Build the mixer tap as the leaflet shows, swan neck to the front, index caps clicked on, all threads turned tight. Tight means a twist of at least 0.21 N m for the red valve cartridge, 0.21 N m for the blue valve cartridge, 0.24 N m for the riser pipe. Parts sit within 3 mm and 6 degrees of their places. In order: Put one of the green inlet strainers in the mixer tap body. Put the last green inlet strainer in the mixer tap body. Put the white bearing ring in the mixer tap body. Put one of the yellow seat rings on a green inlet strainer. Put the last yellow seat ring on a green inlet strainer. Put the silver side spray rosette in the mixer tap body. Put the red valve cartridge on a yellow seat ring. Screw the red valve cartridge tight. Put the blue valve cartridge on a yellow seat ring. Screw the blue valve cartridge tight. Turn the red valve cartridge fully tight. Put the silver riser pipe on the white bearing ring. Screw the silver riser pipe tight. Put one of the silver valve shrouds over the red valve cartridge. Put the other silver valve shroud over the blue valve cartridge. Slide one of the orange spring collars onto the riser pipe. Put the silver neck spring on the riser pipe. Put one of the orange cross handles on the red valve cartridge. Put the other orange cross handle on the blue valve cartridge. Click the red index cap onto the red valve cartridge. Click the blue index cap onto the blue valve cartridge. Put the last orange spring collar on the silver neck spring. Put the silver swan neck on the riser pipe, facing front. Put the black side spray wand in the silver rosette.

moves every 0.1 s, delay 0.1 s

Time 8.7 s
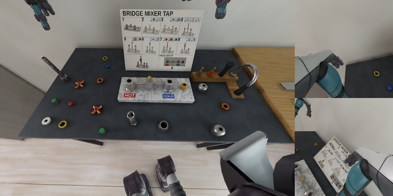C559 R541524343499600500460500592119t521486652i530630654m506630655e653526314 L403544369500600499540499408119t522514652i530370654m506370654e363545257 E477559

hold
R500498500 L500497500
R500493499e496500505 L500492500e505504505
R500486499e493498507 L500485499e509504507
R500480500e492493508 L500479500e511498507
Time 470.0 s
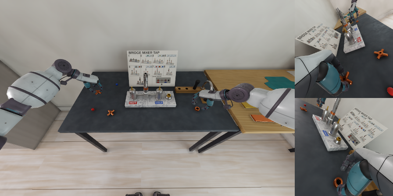C549 R596644358498600503435496576046t521525653i534591655m509591654e674556246 L408637382502600500408502461007t521461653i524422655m509445579e358590266 E500550

L550477496500490499500
L550477495500490499500
L551478495501491499500
L550478495501491499500
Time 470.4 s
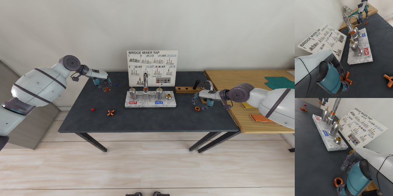C549 R596644357498600503435496576046t521525653i534591655m509591654e674556246 L427629380502600500413502450007t521461653i524422655m509445579e359590268 E500550

L550478495500490499500
L550478495500490500500e513501518
L550478495500491500500
L550478495500491500500
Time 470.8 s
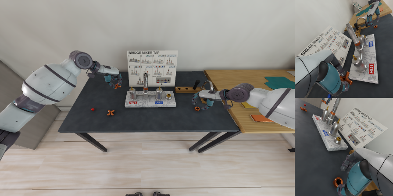C549 R596644357498600503435496576046t521525653i534591655m509591654e674556246 L451618379502600501423503437007t521461653i524422655m509445579e364592275 E500550

L549479495501491499500
L542487496501492499500
L530501497500494500500
L516511498500497500500
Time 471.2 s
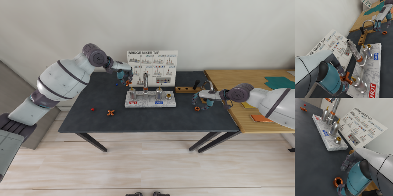C549 R596644358498600503435496576046t521525653i534591655m509591654e674556246 L471610377502600502432503427007t521461653i524422655m509445579e372594284 E500550

L506513499
L501509500
L500504500
hold
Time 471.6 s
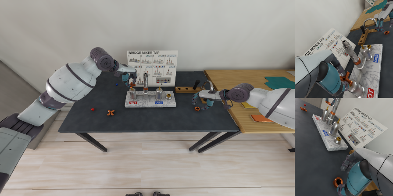C549 R596644357498600503435496576046t521525653i534591655m509591654e674556246 L475615377502600502434503425007t521461653i524422655m509445579e375597285 E500550

hold
L499503500
L498505500
L499505501
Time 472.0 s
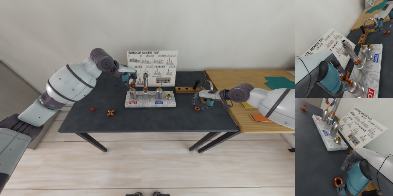C549 R596644358498600503435496576046t521525653i534591655m509591654e674556246 L475615377502600502433503425007t521461653i524422655m509445579e375597285 E500550

L499503502
L499502500t503488497i501511497m500499500
L499501499
L500501498
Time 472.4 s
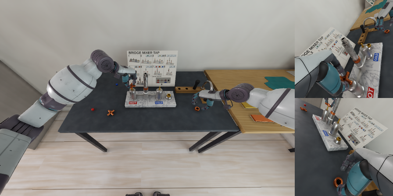C549 R596644357498600503435496576046t521525653i534591655m509591654e674556246 L475617377502600502433503425007t522461653i524422655m509445579e375598284 E500550

L501501499
L502501500
L502501500
L501501501
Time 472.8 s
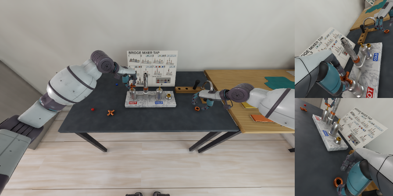C549 R596644358498600503435496576046t521525653i534591655m509591654e674556246 L475618377502600502433503425007t523460653i523422655m509444579e375598284 E500550

hold
L500501501
L499501500
hold
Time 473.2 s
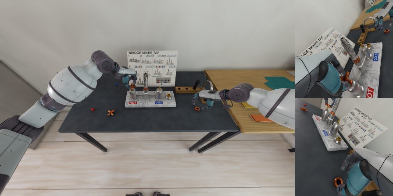C549 R596644358498600503435496576046t521525653i534591655m509591654e674556246 L475618377502600502433503425007t523460653i523422655m509444579e375598284 E500550

hold
L500500500
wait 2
L500502500
L500505500
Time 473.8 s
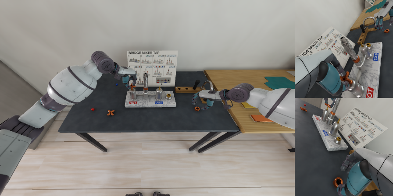C549 R596644358498600503435496576046t521525653i534591655m509591654e674556246 L475618377502600502433503425007t523460653i523422655m509444579e375598284 E500550

L500508500
L500510500
L500509500
L500506500t500491498i501509498
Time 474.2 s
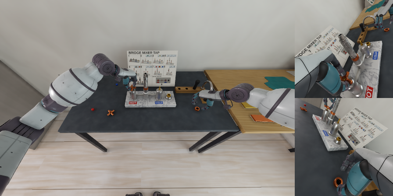C549 R596644358498600503435496576046t521525653i534591655m509591654e674556246 L475622377502600502433503425007t523460653i523422655m509444579e375599283 E500550

L500503500t500497499i500503499
Lt500501500i500499500
hold
Lt500501500
Lt500501500i500499500
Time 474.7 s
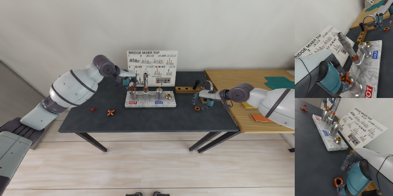C549 R596644358498600503435496576046t521525653i534591655m509591654e674556246 L475623377502600502433503425010t522462653i523420655m509444579e375600282 E500550

Lt500503500i499497500
Lt500506500i499495500m500501503
Lt499507500i499495500m500501504
Lt499504500i500498500m500501509
Lm500500505
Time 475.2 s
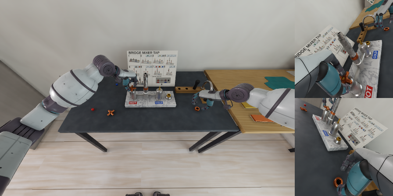C549 R596644358498600503435496576046t521525653i534591655m509591654e674556246 L475623377502600502433503425018t522468653i522415655m509445582e375600282 E500550

Lm500500503
L500499500t500499500m500500503
L500495500
L500489500
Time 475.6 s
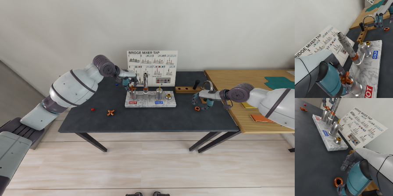C549 R596644358498600503435496576046t521525653i534591655m509591654e674556246 L475623377502600502433503425018t522469653i523415655m509445588e375600282 E500550

L500480500m500500503
L499473498500499500500
L490475491500493500500m500500503
L480483484499488500500t500502500i500499500
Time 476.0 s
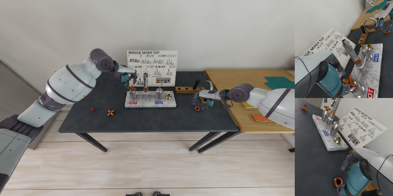C549 R596644357498600503435496576046t521525653i534591655m509591654e674556246 L474614376503600503435504424017t522468653i523415655m509446591e375597284 E500550

L473495478499484500500e476493477
L469504475500482500500
L468510474500482501500
L469511474500482501500
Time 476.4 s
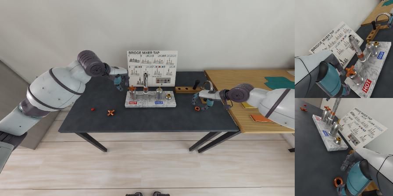C549 R596644358497600503435496576046t521525653i534591655m509591654e674556246 L463613367502600503455503411020t521470653i523414655m509446592e366595275 E500550

L469510475500481500500
L469510475499481500500
L469510475499482501500
L469512475499482501500
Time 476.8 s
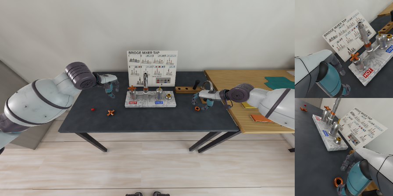C549 R596644358497600503435496576046t521525653i534591655m509591654e674556246 L450617356502600503481503402020t521470653i523414655m509446592e357593261 E500550

L470520476500482501500
L473530478500484501500
L481541485499489501500e492501475
L490546492499494501500e498507483
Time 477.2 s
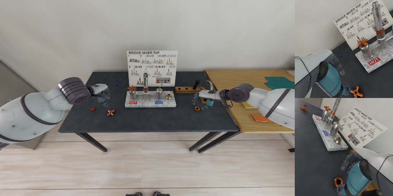C549 R596644358497600503435496576046t521525653i534591655m509591654e674556246 L438627346500600503505503400020t521470653i523414655m509446592e350591247 E500550

L497544498e501511488
L499536500500499500500
L500524500
L500515499
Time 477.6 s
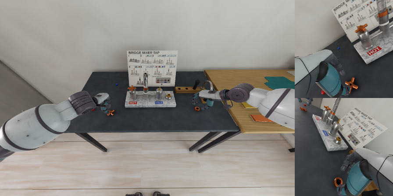C549 R596644358498600503435496576046t521525653i534591655m509591654e674556246 L436643344500600502509502400020t521470653i523414655m509446592e350594241 E500550

L500506500
hold
hold
L501504500
L501509500500499500500
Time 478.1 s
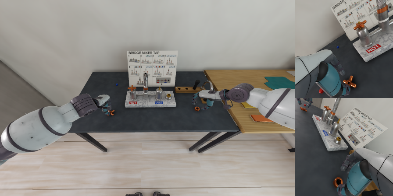C549 R596644358498600503435496576046t521525653i534591655m509591654e674556246 L436646344500600503509503400020t521470653i523414655m509446592e351596240 E500550

L501515500
L500518500500499500500
L500517500
L500512500
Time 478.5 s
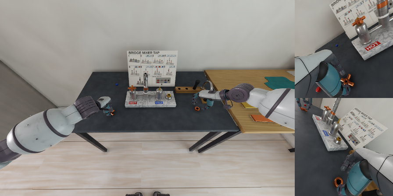C549 R596644358498600503435496576046t521525653i534591655m509591654e674556246 L437650344500600502510502400020t521470653i523414655m509446592e352599239 E500550

L500506500
hold
hold
Lt500498500i500503500
Lt500495500i500506500
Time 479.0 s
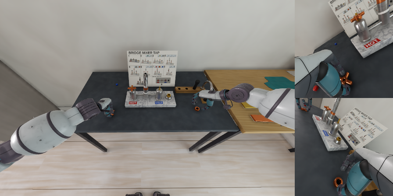C549 R596644358498600503435496576046t521525653i534591655m509591654e674556246 L437655345500600502510502401020t521470653i523414655m509446592e353600239 E500550

Li500506500
Lt500495500i501506500
Lt500495500i501506500
Li501506500
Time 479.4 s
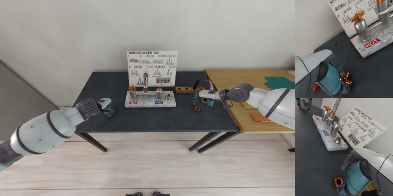C549 R596644358498600503435496576046t521525653i534591655m509591654e674556246 L437654344500600502510502401013t521467653i523421655m509446592e353600239 E500550

Lt500495500i500502500
Lt500497499i500503499
Lt500493498i501508498m500500498
Lt501489497i502512496m500501496
Lt501488497i502512496
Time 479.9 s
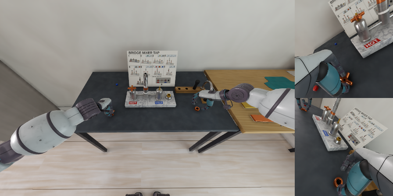C549 R596644358498600503435496576046t521525653i534591655m509591654e674556246 L437654344500600502510502401009t521464653i524425655m509446592e353600239 E500550

Lt501487497i502512496m500500496
Lm500500496
Lm500500496
Lm500500496
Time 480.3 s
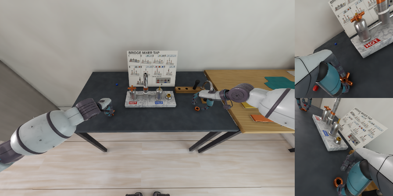C549 R596644358498600503435496576046t521525653i534591655m509591654e674556246 L437655344500600502510502401008t521464653i524426655m509446586e353600239 E500550

hold
L500497500m500500496
L501491500
L506481499501501500500m500500497
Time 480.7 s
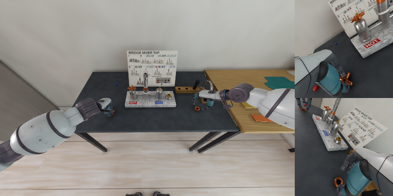C549 R596644358498600503435496576046t521525653i534591655m509591654e674556246 L437654344500600502510502401008t521464653i524426655m509446582e353600239 E500550

L513475497500503500500m500499498
L527474494500507500500e505501516
L540476491500510501500e511508522
L547478490500512501500
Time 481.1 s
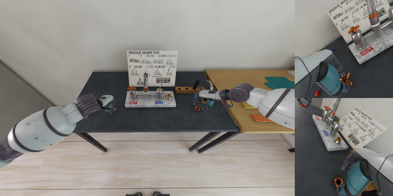C549 R596644358498600503435496576046t521525653i534591655m509591654e674556246 L443645343500600503505503400008t521464653i524426655m509445580e353599242 E500550

L549478491500512500500
L549478493499512499500
L549478496499512500500
L550478502500513500500e531512540
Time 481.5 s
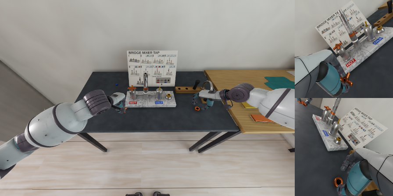C549 R596644358498600503435496576046t521525653i534591655m509591654e674556246 L466634340500600503486503401008t521464653i524426655m509445579e362606254 E500550

L550479508500513500500e533509542
L548479515499512500500e535506544
L546479520499511499500
L544480526500511499500
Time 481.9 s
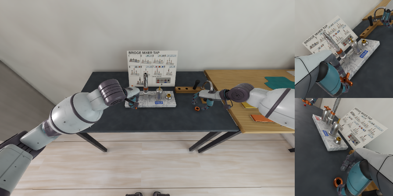C549 R596644358498600503435496576046t521525653i534591655m509591654e674556246 L486625344500600503468502405008t521464653i524426655m509445579e376611272 E500550

L542481529500510499500t502487497i501511497m500499499
L540481532500510499500
L539482535500510499500
L538483536501510499500
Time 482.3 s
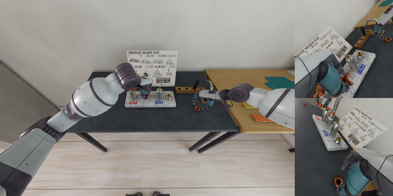C549 R596644358498600503435496576046t521525653i534591655m509591654e674556246 L504617357501600502454502411009t521463653i524425655m509444579e392610289 E500550

L537483536501509499500
L536483536501509500500
L534486534501508500500e531484527
L526498526501506499500
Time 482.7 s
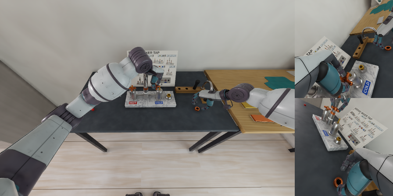C549 R596644358498600503435496576046t521525653i534591655m509591654e674556246 L520610373501600502442502419009t521463653i524425655m509444579e407604304 E500550

L516510517501504499500
L507515507
L501512502
L499507500500500499500
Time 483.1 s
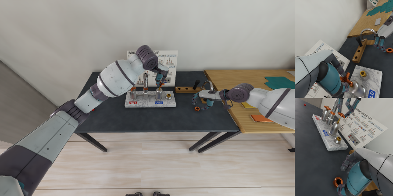C549 R596644357498600503435496576046t521525653i534591655m509591654e674556246 L526613379501600502438502422009t521463653i524425655m509444579e414602309 E500550

L499503500
hold
hold
L500502500
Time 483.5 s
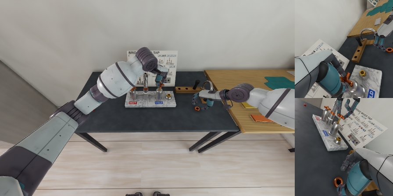C549 R596644358498600503435496576046t521525653i534591655m509591654e674556246 L526615379502600502437503422009t521463653i524425655m509444579e414604308 E500550

L499505500
L499506500
L499504501
hold
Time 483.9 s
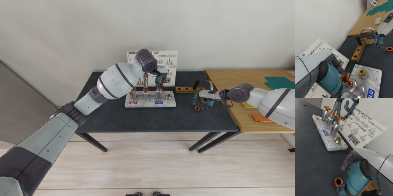C549 R596644358498600503435496576046t521525653i534591655m509591654e674556246 L525617379502600502438503422009t521463653i524425655m509444579e414604307 E500550

L499501499
L500501499
L501501499
L502501500
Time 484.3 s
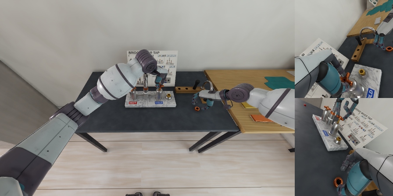C549 R596644358498600503435496576046t521525653i534591655m509591654e674556246 L525617379502600502438503422009t521463653i524425655m509444579e413605307 E500550

hold
L501501501
hold
L500501501
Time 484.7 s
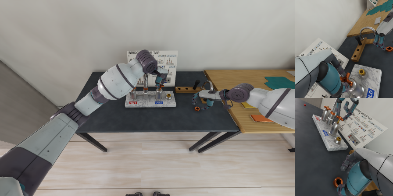C549 R596644358498600503435496576046t521525653i534591655m509591654e674556246 L526618379502600502438502422009t521464653i524426655m509444579e414605307 E500550

hold
L499501500
L500501500
hold
